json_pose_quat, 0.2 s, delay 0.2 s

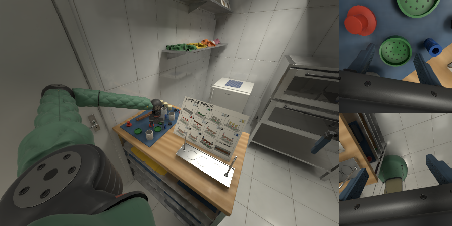R 670 -213 1200, 0 0 -100, 0 -100 0, 110. L 569 590 932, 0 0 -100, 57 -82 0, 74. Base. Head 42 34. Camera 127 62 1543, 61 55 -57, 67 -74 0
{"right": {"position": [0.670, -0.213, 1.200], "rotation": [0.000, 1.000, 0.000, -0.001], "gripper": 0.110}, "left": {"position": [0.569, 0.590, 0.932], "rotation": [0.001, -0.955, -0.297, 0.001], "gripper": 0.074}, "base": [0.000, 0.000, 0.000], "head": [0.733, 0.597]}

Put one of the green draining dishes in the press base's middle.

{"right": {"rotation": [0.000, 1.000, -0.001, -0.001]}, "left": {"position": [0.569, 0.590, 0.925]}}
